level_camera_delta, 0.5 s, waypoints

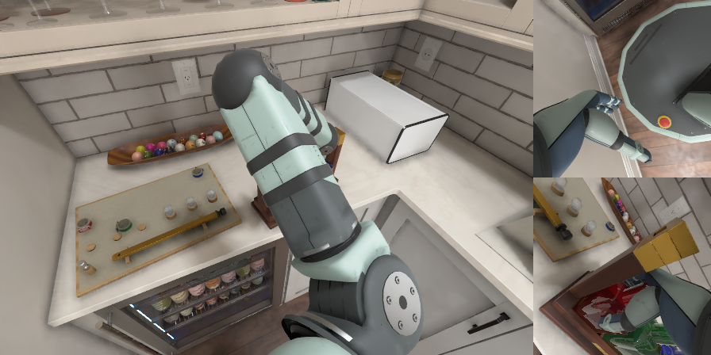R 34 537 486, 4 100 2, -57 1 82, 67, tips 13 2 104, 17 81 105, 3 82 105, -10 82 102. L -96 1082 -248, 48 79 -37, 63 -61 -49, 81, tips 13 10 103, 18 -89 104, 3 -89 105, -11 -90 102. Base. Head -52 45. Camera 1563, 0 71 70, 100 0 0

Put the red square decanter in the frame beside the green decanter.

R501500498499500500506t500496499i500504500m500504500r500504500 L500500500
